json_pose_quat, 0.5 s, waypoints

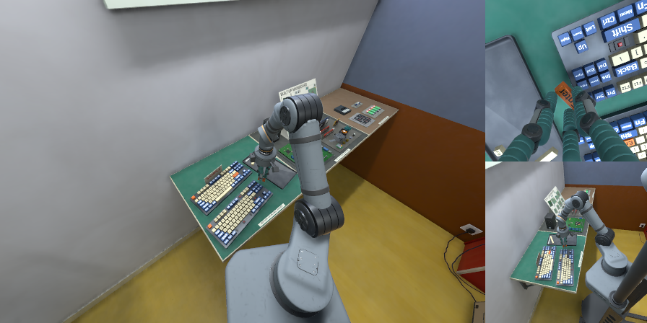R 535 -15 73, 1 -1 -100, -88 47 -1, 24. Base. Camera 18 158 789, 66 -9 -74, -13 -99 0
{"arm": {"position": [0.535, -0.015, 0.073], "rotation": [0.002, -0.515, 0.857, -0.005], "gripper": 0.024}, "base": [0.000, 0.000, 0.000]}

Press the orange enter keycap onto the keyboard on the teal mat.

{"arm": {"position": [0.478, 0.018, 0.071], "rotation": [0.000, -0.783, 0.622, 0.000], "gripper": 0.021}}
